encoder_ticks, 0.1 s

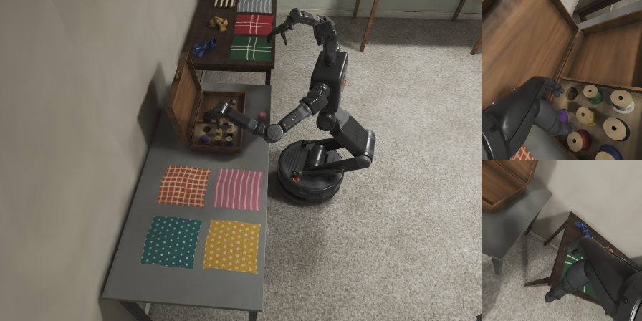R joints 92 75 -53 124 -95 88 -143, 421 -301 1042, 0 1 -100, 98 17 0, 96, tips 15 -12 123, 21 106 124, 4 106 125, -13 107 122, -28 104 102. L joints 69 57 -33 69 79 -80 -26, 587 454 932, 0 0 -100, -89 45 0, 69, tips 15 -5 124, 24 -89 125, 7 -88 126, -10 -40 66, -21 -39 60. Torso joints 213. Base. Camera -55 1702 2336, 22 -58 -78, -94 -34 -2
3100,2904,1449,3458,964,3055,426,96,15,-12,123,21,106,124,4,106,125,-13,107,122,-28,104,102,2836,2698,1667,2837,2951,1137,1754,69,15,-5,124,24,-89,125,7,-88,126,-10,-40,66,-21,-39,60,213,0,0,2048

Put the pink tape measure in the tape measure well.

3101,2903,1450,3457,965,3056,426,96,15,-12,123,21,106,124,4,106,125,-13,107,122,-28,104,102,2778,2745,1670,2970,2974,1160,1833,69,16,-5,124,24,-89,125,6,-88,126,-10,-40,66,-21,-39,60,212,0,0,2048
